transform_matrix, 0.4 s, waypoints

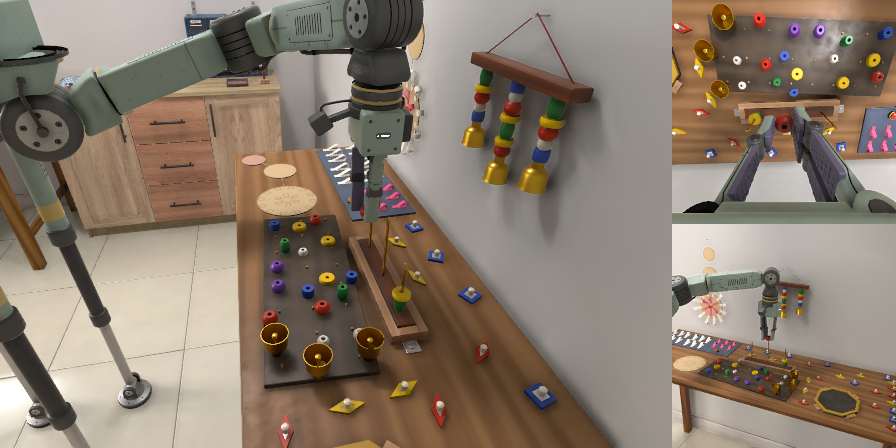R 718 -253 175, 0 0 -100, 3 100 0, 23. Base. Camera 564 -737 468, 18 82 -54, 98 -21 1
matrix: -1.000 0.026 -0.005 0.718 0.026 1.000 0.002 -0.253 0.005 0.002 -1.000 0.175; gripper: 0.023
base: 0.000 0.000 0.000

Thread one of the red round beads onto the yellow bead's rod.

matrix: -1.000 -0.004 -0.003 0.755 -0.004 1.000 0.000 -0.316 0.003 0.000 -1.000 0.151; gripper: 0.021
